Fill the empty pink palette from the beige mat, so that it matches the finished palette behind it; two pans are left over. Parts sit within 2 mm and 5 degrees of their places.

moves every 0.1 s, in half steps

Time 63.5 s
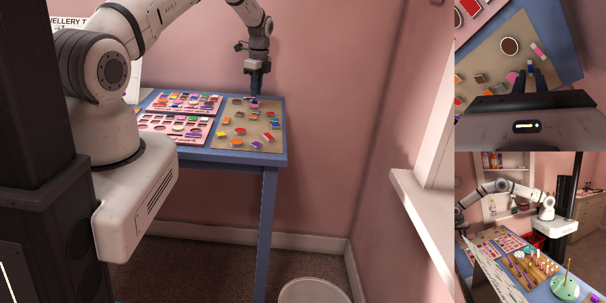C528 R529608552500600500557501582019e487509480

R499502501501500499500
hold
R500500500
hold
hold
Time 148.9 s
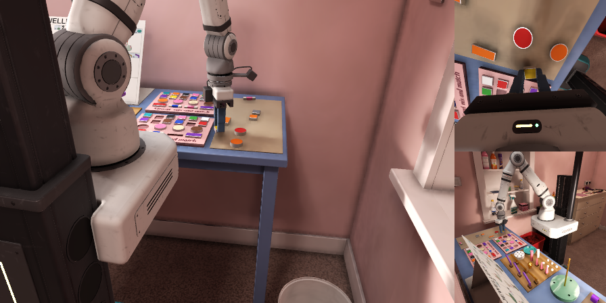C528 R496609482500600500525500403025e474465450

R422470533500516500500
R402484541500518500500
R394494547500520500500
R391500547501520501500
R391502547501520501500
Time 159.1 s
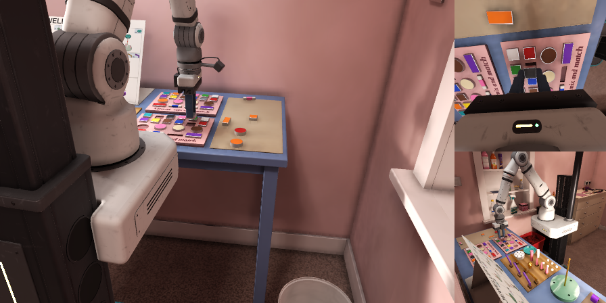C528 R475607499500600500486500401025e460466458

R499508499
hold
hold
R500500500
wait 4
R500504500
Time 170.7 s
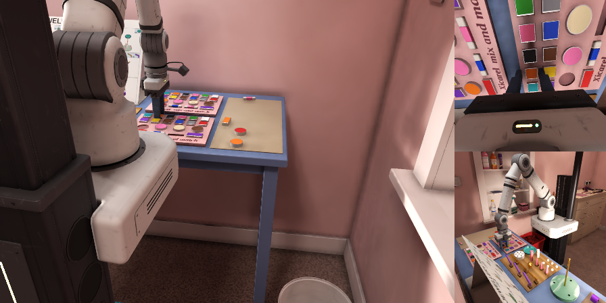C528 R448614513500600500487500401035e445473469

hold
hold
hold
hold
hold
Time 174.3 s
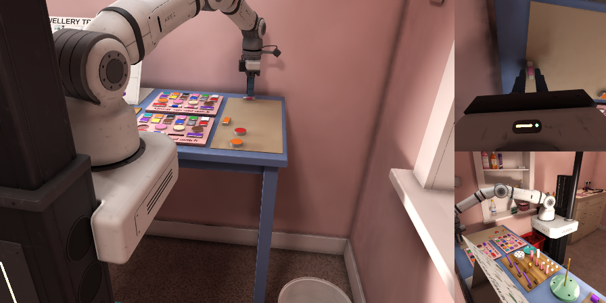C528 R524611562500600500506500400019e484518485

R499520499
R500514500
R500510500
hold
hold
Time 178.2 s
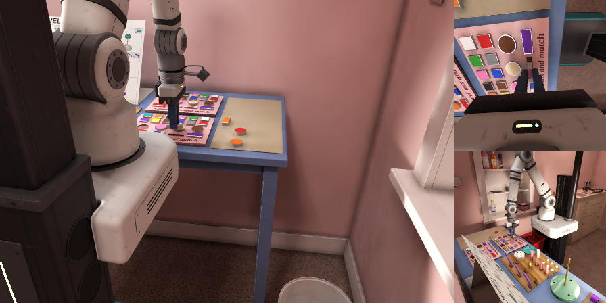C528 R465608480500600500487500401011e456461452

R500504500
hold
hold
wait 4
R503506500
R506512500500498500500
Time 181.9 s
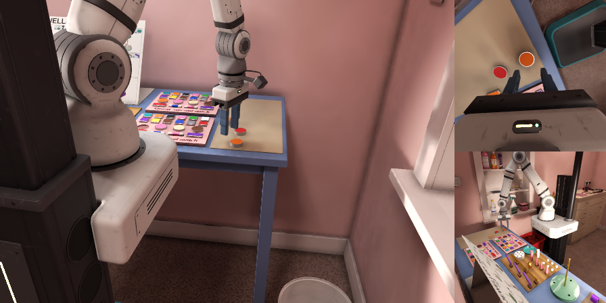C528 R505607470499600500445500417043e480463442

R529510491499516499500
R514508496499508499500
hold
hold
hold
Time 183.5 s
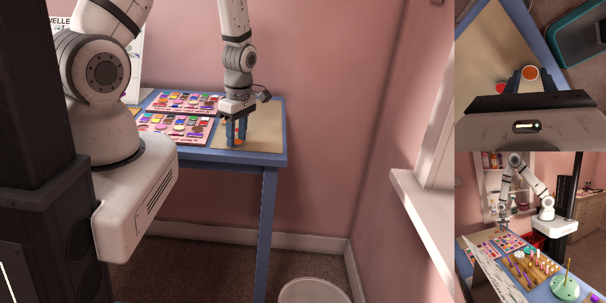C528 R509614469500600500439500421043e486468446

hold
R500500500500500500487
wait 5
R500500500500500500494
hold
hold
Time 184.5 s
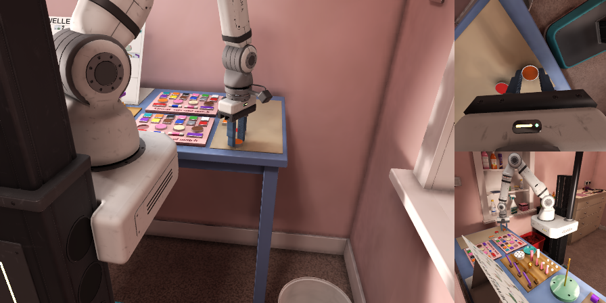C528 R509614469500600500439500421035e486469446

R500490500
R497478500
R489466503500504500500
R475460507500508500500
R450462517500512500500
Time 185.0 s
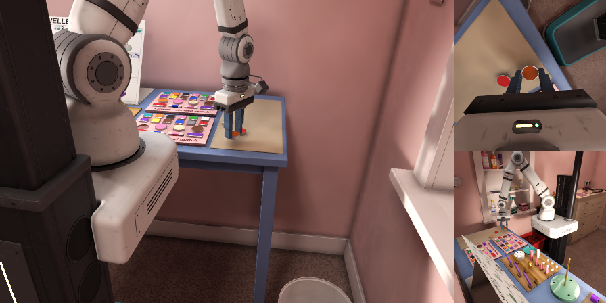C528 R506608470500600500436500423035e481465443

R425470527500514500500
R406484534500518500500
R400494537500518500500
R397498537501518501500
R394500537500518503500
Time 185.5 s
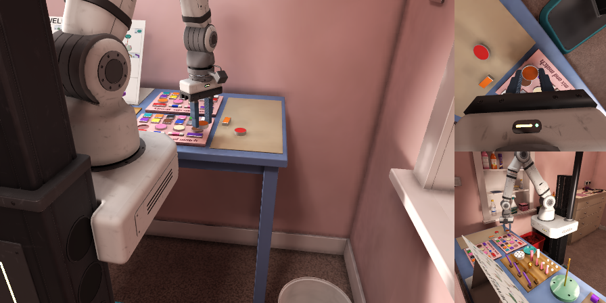C528 R482605478501600500425501433035e467460446

R393500538500520503500
R395500540500520500500
R396500538500518500500
R396500538501518501500
R399502538501518501500
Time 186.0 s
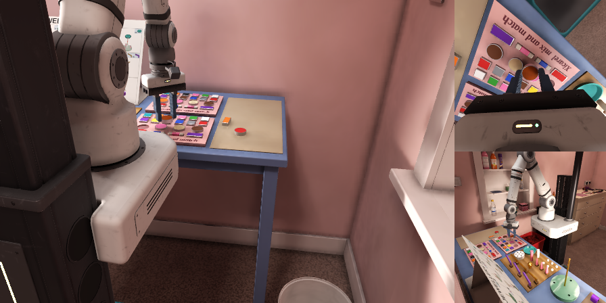C528 R456605488500600500416500446035e451460452

R404502535501520501500
R420506530500518500500
R439510523499518501500
R461512516499516501500
R479512508501514501500
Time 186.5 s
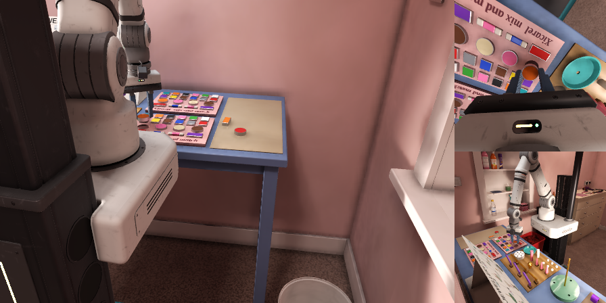C528 R439607494500600499408500460035e440463457

R490512502501508501500
R497508500
R499504501500502500500
hold
R500500500
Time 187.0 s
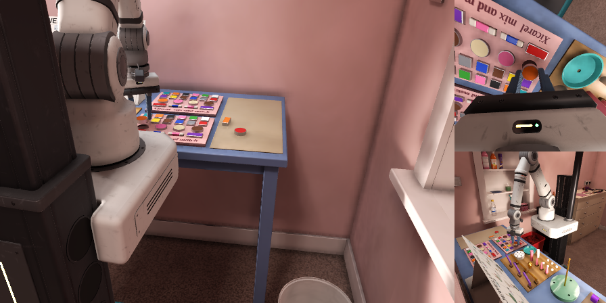C528 R439608494500600500407500463035e439464458

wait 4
R501504499500498500500
R503510500500496500500
R504516498
R503516500
R501514499
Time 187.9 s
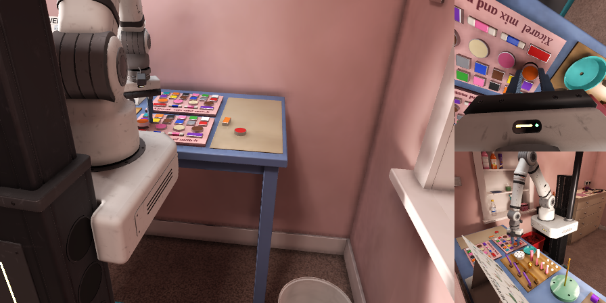C528 R439611494500600500408500461035e439465460

R500510500
R500508500
R500506500
R500506500
R500508500500500500510
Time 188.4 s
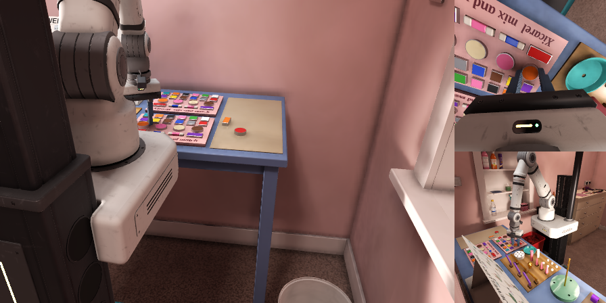C528 R439613494500600500408500461035e439467462

R500506500500500500504
hold
hold
hold
hold
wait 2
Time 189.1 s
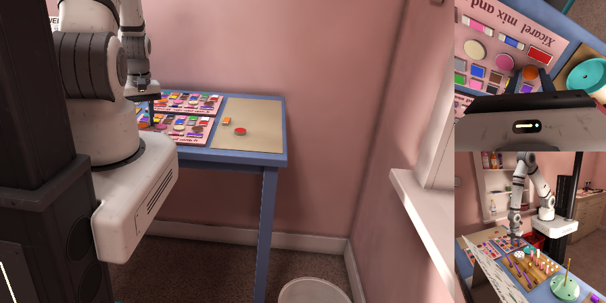C528 R439614494500600500408500461039e439467463

R500492500
R500482500
R500466494
R499454489500500500540
R496440480500500500540
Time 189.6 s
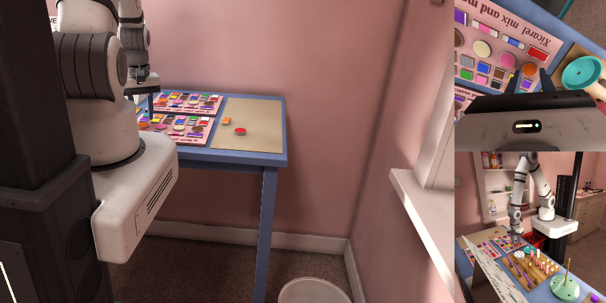C528 R439607492500600500408500461039e439463457

R495430469500500500540
R494424459500500500540
R493422454500500500540
R492424452500500500540
R495426452500498500540
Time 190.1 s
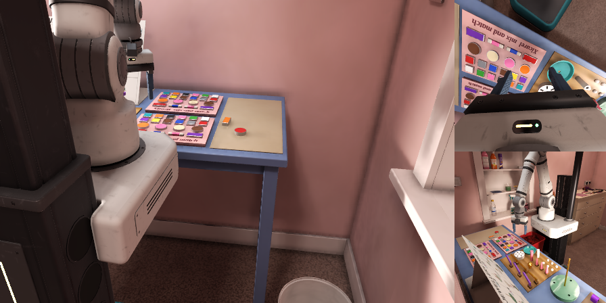C528 R437588482500600501408500461081e439451435

R495434455497498500533
R495444461497500500500
R494460471
R497474479
R499488489500500500500
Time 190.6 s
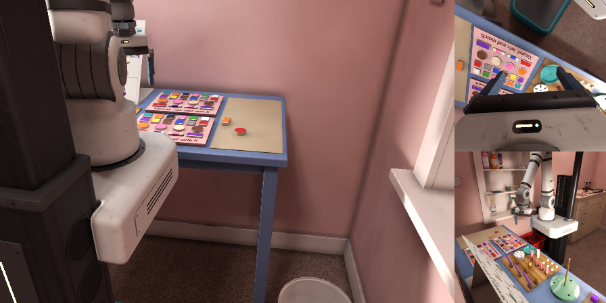C528 R437577474500600500408500461110e439446416

R500496497
hold
hold
hold
hold
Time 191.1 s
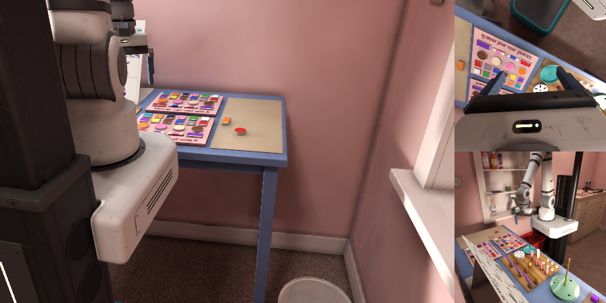C528 R437576474500600500408500461110e439446415

hold
hold
hold
hold
hold
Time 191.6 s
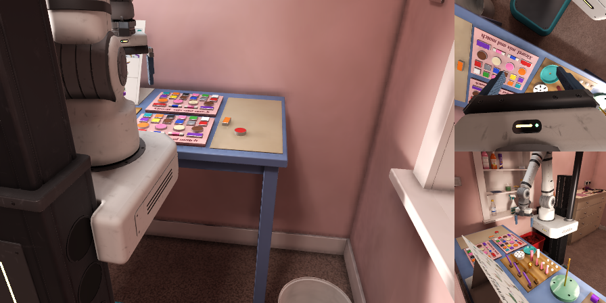C528 R437576474500600500408500461110e439446415

done
